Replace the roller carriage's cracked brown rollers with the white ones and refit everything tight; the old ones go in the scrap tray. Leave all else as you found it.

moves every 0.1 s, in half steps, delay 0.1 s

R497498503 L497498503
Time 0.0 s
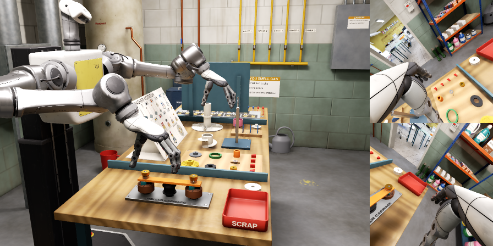C515 R473586459500600500597500477104t509490633i525612635m507613635r489613631e364535432 L528571585500600500403500524104t509510633i525388635m506387635r489387631e492549676

hold
Lr499511501
Lr499545493
Li501500500r500563468
Lr501552444
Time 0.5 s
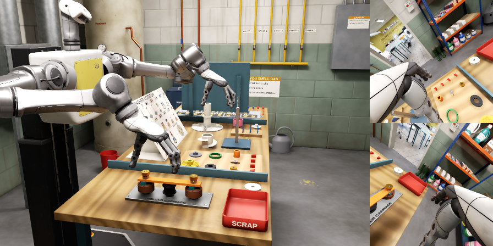C515 R473586459500600500597500477104t509490633i525612635m507613635r489613631e364535432 L528571585500600500403500524104t509510633i525388635m506387635r487419629e492549676

Lr502523451
hold
Lr500500492
hold
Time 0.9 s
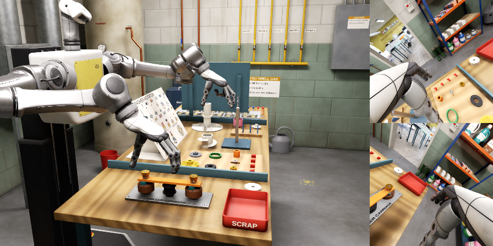C515 R473586459500600500597500477104t509490633i525612635m507613635r489613631e364535432 L528571585500600500403500524104t509510633i526388635m506387635r489457573e492549676

L500500503500502500500
L500502503503508503500
L500506503510516507500
L501510501515528510500e504476499
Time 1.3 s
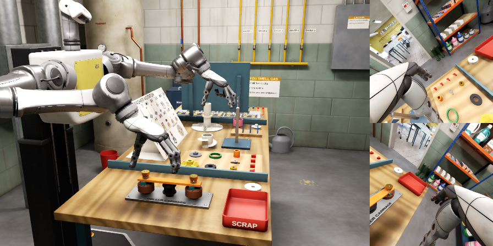C515 R473586459500600500597500477104t509490633i525612635m507613635r489613631e364535432 L528572585498600502404498527104t509510633i526388635m506387635r489457572e492549676

L504512501518540516500e506460500
R499498501 L504512504518550519500e506454500
L506506506517558520500e504452501
L507500507511562520500e501452504
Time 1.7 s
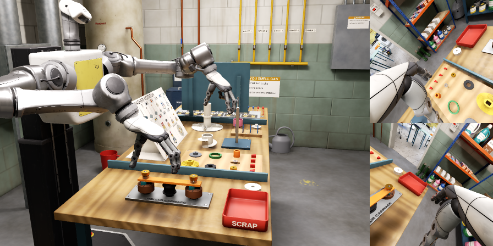C515 R473586459500600500597500477104t509490633i525612635m507613635r489613631e364535432 L529575586490598518418482554104t509510633i526388635m506387635r489457572e493542676

L510490507502564520500e501446504
Re503506497 L514482506494564517500e499442504
L517472503488562511500e496446507
L520464500480556505500e494444506
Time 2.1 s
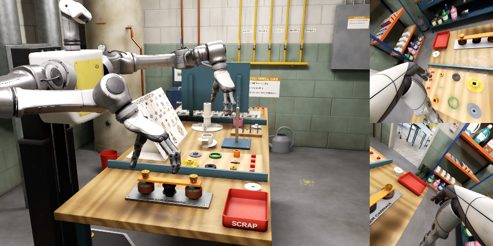C515 R473586459500600500597500477104t509490633i525612635m507613635r489613631e364535432 L531573587487596525454472584104t509510633i526388635m506387635r489457572e493530677

L524456499475548499500e493448507
L526454498473542495500e493456504
L526454498473534492500e494464503
L521460496476524492500e494474503
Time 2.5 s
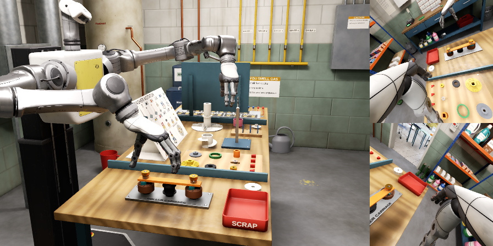C515 R473586459500600500597500477104t509490633i525612635m507613635r489613631e364534432 L537564585495599511486488598104t509510633i526388635m506387635r489457572e492519678

L517466498482516493500e496482501
L511478500489510494500e497488500
L504490501e500494497
L500496503499502499500e501500496
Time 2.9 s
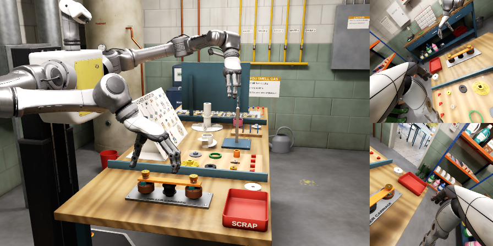C515 R473586459500600500597500477104t509490633i525612635m507613635r489613631e364534432 L541558584500600500496500600104t509510633i526388635m506387635r489457572e491514679

hold
hold
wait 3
L496498504
hold
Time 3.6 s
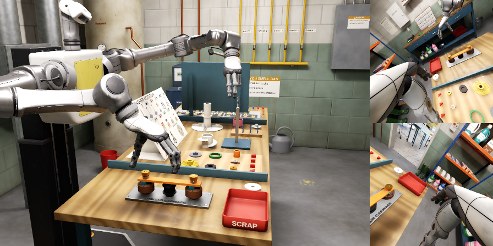C515 R473586459500600500597500477104t509490633i525612635m507613635r489613631e364535432 L541558584500600500497500600104t509510633i526388635m506387635r489457572e490514679

hold
L497498503
hold
B500500501
B499500507
B498501518
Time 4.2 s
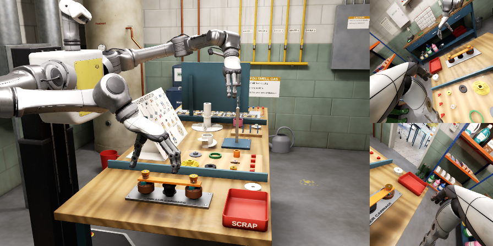C515 R473586459500600500597500477104t509490633i525612635m507613635r489613631e364535432 L540558584500600500497500600104t509510633i526388635m506387635r489457572e490514680

B497502530
B495502541
B494502550
B493503559
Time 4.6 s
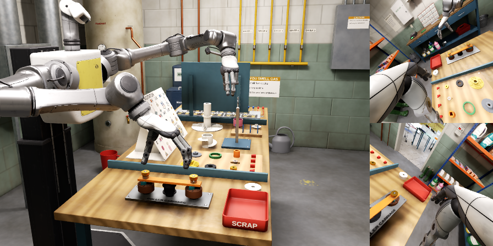C515 R482586468500600500599500485104t509490633i525612635m507613635r489613631e376535433 L539558599500600500489500599104t509510633i526388635m506387635r489457572e481514690

B493503567
B492503573
B491504578
B491504580
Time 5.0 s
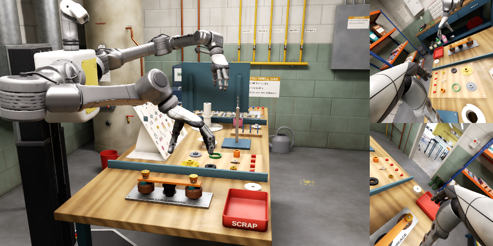C515 R500586494500600500600500504104t509490633i525612635m507613635r489613631e403534439 L532558633500600500470500595104t509510633i526388635m506387635r489457572e458514712

B491504581
B491503581
B491504579
B491503574
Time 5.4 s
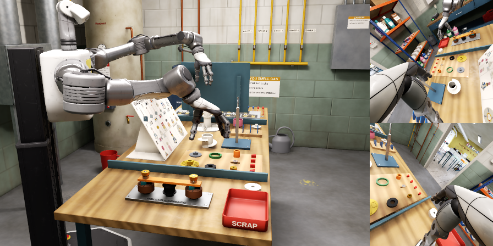C515 R516586530499600500596501527104t509490633i525612635m507613635r489613631e434534454 L514558673500600500449500586104t509510633i526388635m506387635r489457572e423514732

B492503568
B493503561
B494503553
B495502543
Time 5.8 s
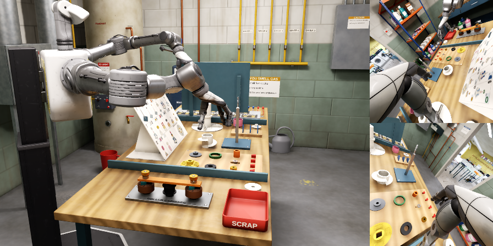C515 R522586563500600500589500546104t509490633i525612635m507613635r489613631e457535472 L491558703500600500432500574104t509510633i526388635m506387635r489457572e391514742

B496501532
B498501521
hold
hold
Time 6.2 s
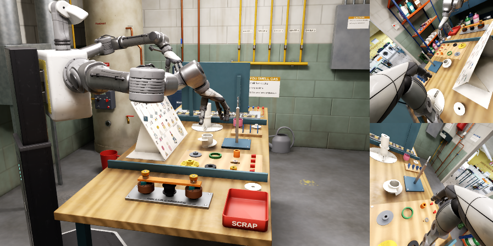C515 R522586580500600500584500555104t509490633i525612635m507613635r489613631e467535483 L477558716500600500425500567104t509510633i526388635m506387635r489457572e374514744

hold
hold
hold
hold
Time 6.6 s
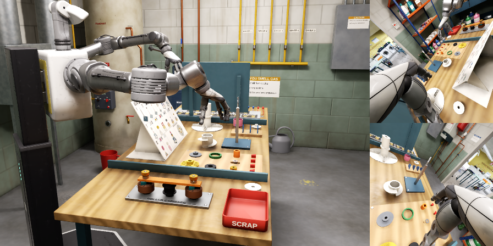C515 R523586581500600500584500555104t509490633i525612635m507613635r489613631e467535483 L477558716500600500425500566104t509510633i526388635m506387635r489457572e373514745

hold
hold
L497508500t501495501i500504501m500503500
L497520500t501492501i500507501m500507500
L497542500t502490500i500510500m500510500
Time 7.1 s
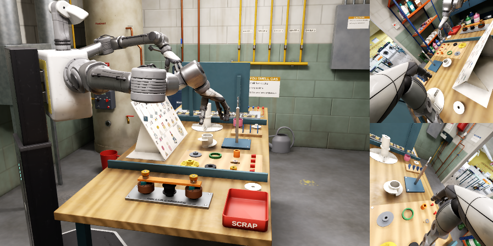C515 R522586580500600500584500555104t509490633i525612635m507613635r489613631e467535483 L477559716500600500425500566104t509509633i526389635m506388635r489457572e373514745

L499562499t502490500i500510500m500510500
L499582499t502490500i500510499m500510500
L499594496t501495500i500504500m500505500e506542503
L499600496t501495500i500504500m500505500e507544502
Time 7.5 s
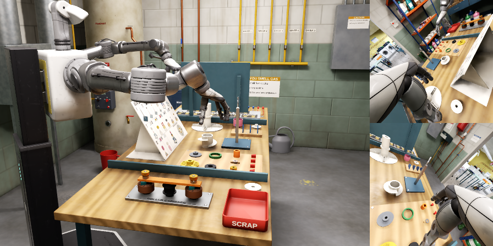C515 R522586580500600500584500555104t509490633i525612635m507613635r489613631e467535483 L478571715500600500425500566078t511496634i526402636m506401635r489457572e374521746

L499600499t500496500i500503500m500502500r500500499e511550500
L499602499t501478499i499512500m500511499r500500497e510554499
L499602499t500499500i500501500m500502500r501500500
L500598497t499505500i500498500r500500501
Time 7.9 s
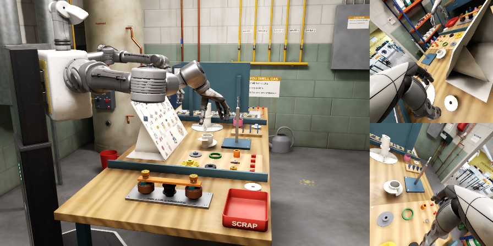C515 R522586580500600500584500555104t509490633i525612635m507613635r489613631e467535483 L478593715500600500425500566062t513486634i525409636m506407635r489457571e375530746

L499596496
L497584497m500499500
L499568499e511536492
L497546500
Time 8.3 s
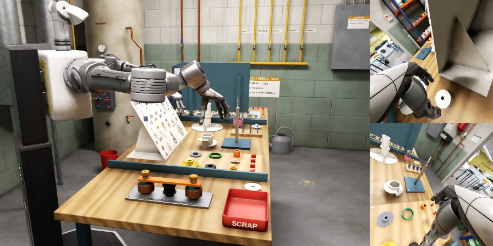C515 R522586580500600500584500555104t509490633i525612635m507613635r489613631e467535483 L478613714500600500425500566067t512491634i525407636m506407635r489457571e377542745

L497526500
L497512500
hold
L497498500
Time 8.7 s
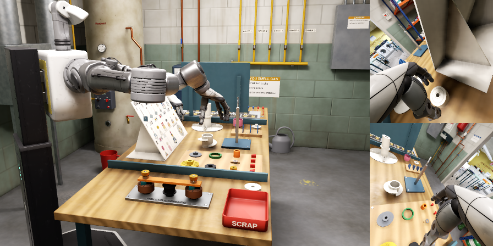C515 R522586580500600500584500555104t509490633i525612635m507613635r489613631e467535483 L478620714500600500425500566068t512491634i525407636m506407635r489457572e378545744

hold
hold
L503502497500502500500
L506510494
L506520494
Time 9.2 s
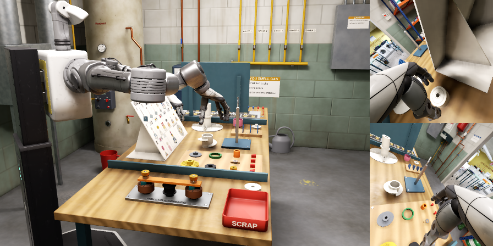C515 R522586580500600500584500555104t509490633i525612635m507613635r489613631e467535483 L479621714500600500426500567068t512491634i525407636m506407635r489457572e378545744

L500530497t500499500i500501500m500502500
L499534499t501495500i500505500m500505500
L497534500t501492500i500508500m500508500
L497528500t502490500i500510500m500510500
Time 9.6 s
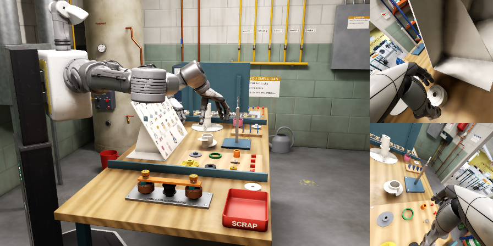C515 R522586580500600500584500555104t509490633i525612635m507613635r489613631e467535483 L480627713500600500426500567062t512488634i525410636m506410635r489457572e380549742

L497520500t500499500i500502500m500503500
L497510500t500495499i500502499m500502499r500500499
L496504501t501486498i499506499m500505499r500500497
Lt501479496i499510499m500509498
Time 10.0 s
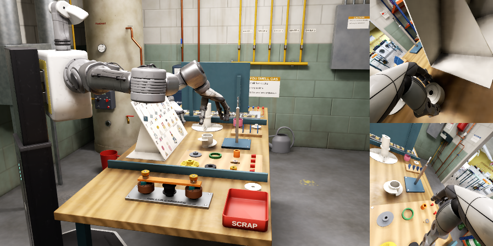C515 R522586580500600500584500555104t509490633i525612635m507613635r489613631e467535483 L480631713500600500426500567051t513483634i526415635m506416635r489457571e380552742

Lt501481497i499510499r500500497
Lt501479496i499512498m500511497r500500497
Lt501479496i499512498r500500497
Lt501479496r500500497
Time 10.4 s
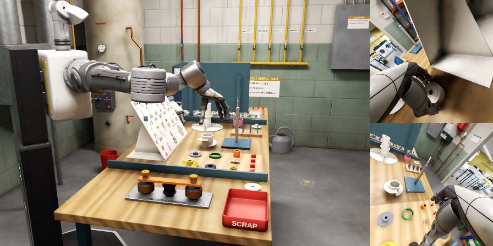C515 R522586580500600500584500555104t509490633i525612635m507613635r489613631e467535483 L480631713500600500426500567048t513481634i526417635m506417635r489457567e380552742

Lt501479496r500499497
Lt501479496r500499497
L497488500t501479496r500499497
L497476500t501479496
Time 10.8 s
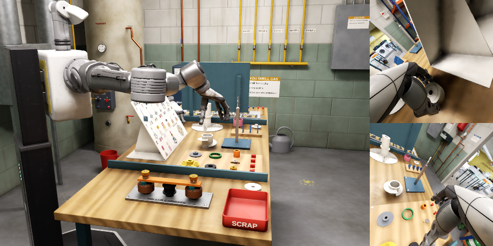C515 R522586580500600500584500555104t509490633i525612635m507613635r489613631e467535483 L480631713500600500426500567048t513482634i526417635m506417635r489456563e380552742

L499454501t501479496r500499498e501474504
L499434499t501479496e498460507
L497410500t501479496m500510498r500498499e493452510
L497398500t501479496e494448508
